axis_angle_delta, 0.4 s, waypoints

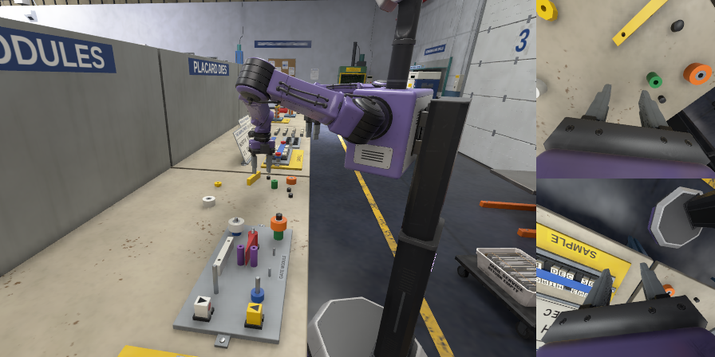R 459 -240 1032, 0 0 -100, -90 43 0, 50. L 471 154 954, 0 1 -100, -55 -83 -1, 50. Base. Camera -170 977 1307, 56 -75 -35, -80 -60 2

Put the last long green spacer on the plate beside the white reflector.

right position: 0.0 0.0 0.0; rotation: -0.98 0.12 -0.17 0.1
left position: -2.4 -6.1 -1.6; rotation: -0.33 -0.28 -0.90 1.3
